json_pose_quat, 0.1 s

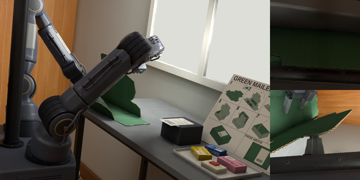R 483 118 207, -4 82 -58, -5 57 82, 0. L 434 231 18, 71 6 -71, -8 100 0, 80. Base. Camera -486 -1507 524, 52 82 -21, 85 -51 13
{"right": {"position": [0.483, 0.118, 0.207], "rotation": [0.007, 0.034, -0.887, -0.460], "gripper": 0.000}, "left": {"position": [0.434, 0.231, 0.018], "rotation": [0.383, -0.038, 0.923, 0.018], "gripper": 0.080}, "base": [0.000, 0.000, 0.000]}

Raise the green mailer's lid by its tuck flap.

{"right": {"position": [0.551, 0.120, 0.209], "rotation": [-0.024, 0.015, -0.886, -0.463]}, "left": {"position": [0.434, 0.233, 0.007], "rotation": [0.342, -0.035, 0.939, 0.024]}}
